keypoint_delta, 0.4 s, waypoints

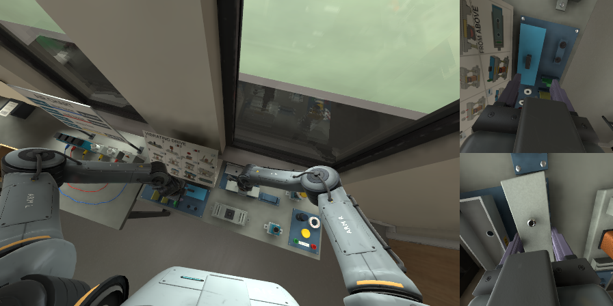R 76 940 133, 0 100 0, -25 0 -97, 58. L -251 838 100, 0 100 0, -28 0 -96, 62. Base. Head 8 69. Camera 967, 0 93 36, 100 0 0

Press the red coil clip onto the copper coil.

R500500500497500491502500510 L366506560499500499499500499 B500500500
